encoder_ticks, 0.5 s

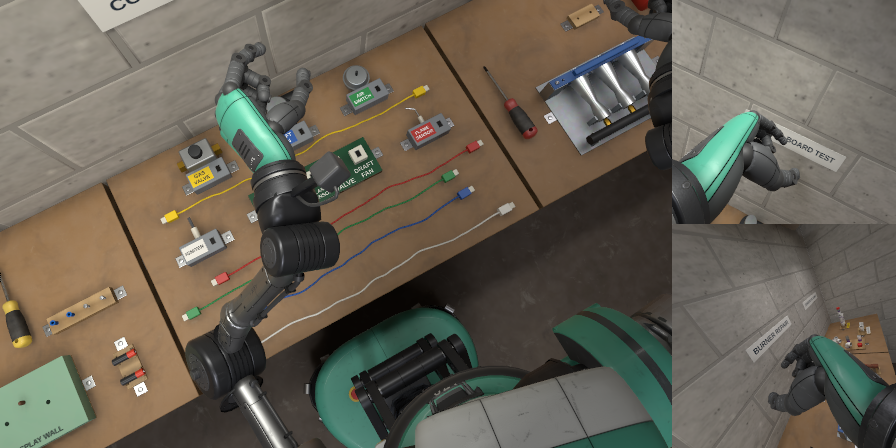R joints 59 85 -11 128 37 -91 122, 470 -427 526, 93 1 -37, 9 -97 22, 28, tips 15 15 125, 15 73 125, 6 43 74, -10 40 66, -22 39 60. L joints 78 12 -30 109 13 -86 94, 574 20 549, 66 -67 -35, -75 -58 -30, 27, tips 15 -16 125, 16 -72 126, 6 -44 74, -10 -40 66, -21 -39 60. Torso joints 261. Base. Camera 279 103 1070, 18 -10 -98, -48 -88 0
2722,3019,1925,3503,2474,1013,3433,28,15,15,125,15,73,125,6,43,74,-10,40,66,-22,39,60,2936,2185,1709,3287,2196,1064,3114,27,15,-16,125,16,-72,126,6,-44,74,-10,-40,66,-21,-39,60,261,0,0,2048

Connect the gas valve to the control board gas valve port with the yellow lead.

2785,2920,1808,3413,2346,1047,3157,11,16,31,123,16,62,124,6,43,73,-10,40,65,-21,39,59,2933,2254,1647,3227,2202,1070,3004,11,16,-30,123,16,-63,124,6,-44,74,-10,-40,65,-21,-39,59,261,0,0,2048
